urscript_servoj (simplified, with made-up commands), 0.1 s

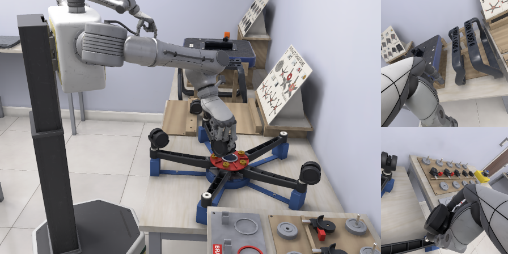R joints 94 121 -108 117 -117 76 -82, 373 -620 1043, 0 2 -100, 22 -98 -2, 28, tips 14 22 134, 17 84 135, 7 48 67, -11 47 60. L joints 106 119 -119 131 71 -42 40, 486 520 1093, 0 0 -100, -100 0 0, 53, tips 11 -4 134, 17 -98 136, 7 -47 80, -11 -44 71. Torso joints 762. Base. Camera -138 -1511 1620, 36 81 -46, 92 -39 4
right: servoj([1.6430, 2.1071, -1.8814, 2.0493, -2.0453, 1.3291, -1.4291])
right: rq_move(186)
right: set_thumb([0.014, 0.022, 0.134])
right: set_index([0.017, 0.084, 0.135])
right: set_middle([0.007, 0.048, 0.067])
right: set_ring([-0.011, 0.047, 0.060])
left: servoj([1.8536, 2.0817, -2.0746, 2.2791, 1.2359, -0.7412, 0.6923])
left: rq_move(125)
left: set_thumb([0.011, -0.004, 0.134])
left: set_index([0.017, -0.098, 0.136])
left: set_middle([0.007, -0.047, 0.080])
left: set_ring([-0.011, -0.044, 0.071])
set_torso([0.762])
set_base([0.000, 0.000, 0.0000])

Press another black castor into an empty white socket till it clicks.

right: servoj([1.6142, 2.2078, -1.8877, 1.9995, -2.0344, 1.2837, -1.5032])
right: rq_move(223)
right: set_thumb([0.018, 0.061, 0.120])
right: set_index([0.021, 0.046, 0.123])
left: servoj([1.8552, 2.0810, -2.0724, 2.2782, 1.2388, -0.7445, 0.6909])
left: set_thumb([0.010, -0.004, 0.134])
set_torso([0.761])
set_base([0.000, 0.000, -0.0001])
